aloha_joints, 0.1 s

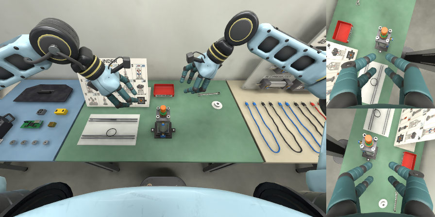R joints 93 50 -77 107 106 -81 44, 460 -100 305, 6 41 -91, 96 23 16, 34, tips 19 -25 131, 19 25 131, -19 25 131, -19 -25 131. L joints 97 63 -77 127 -72 78 -98, 389 118 311, 11 -41 -91, -97 -26 0, 19, tips 19 17 131, 19 -18 131, -19 -17 131, -19 17 131. Torso joints 775. Base. Head 0 54. Camera 127 0 615, 58 0 -81, 0 -100 0
[1.689, 1.097, -1.346, 2.222, -1.261, 1.364, -1.718, 0.17, 0.019, 0.017, 0.131, 0.019, -0.018, 0.131, -0.019, -0.017, 0.131, -0.019, 0.017, 0.131, 1.621, 0.869, -1.339, 1.874, 1.853, -1.421, 0.760, 0.30, 0.019, -0.025, 0.131, 0.019, 0.025, 0.131, -0.019, 0.025, 0.131, -0.019, -0.025, 0.131, 0.775, 0.000, 0.000, 0.000, 0.000, 0.948]

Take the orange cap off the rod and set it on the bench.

[1.691, 1.096, -1.344, 2.220, -1.258, 1.366, -1.718, 0.17, 0.019, 0.018, 0.131, 0.019, -0.017, 0.131, -0.019, -0.018, 0.131, -0.019, 0.018, 0.131, 1.645, 0.853, -1.355, 1.803, 2.000, -1.522, 0.736, 0.30, 0.019, -0.025, 0.131, 0.019, 0.025, 0.131, -0.019, 0.025, 0.131, -0.019, -0.025, 0.131, 0.773, 0.000, 0.000, 0.000, 0.000, 0.947]
